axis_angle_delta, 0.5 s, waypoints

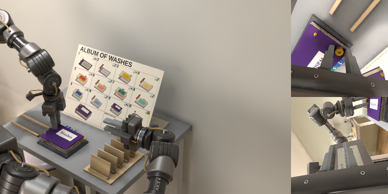R 443 -202 212, -28 96 0, 0 0 -100, 20. L 438 124 49, 0 0 -100, 83 56 1, 25. Camera -325 -1206 1136, 57 61 -54, 72 -69 -2

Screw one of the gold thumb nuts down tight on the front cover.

right position: 0.0 0.0 0.0
left position: 0.0 0.0 0.0; rotation: -0.01 0.01 1.00 30.7; gripper: 0.0
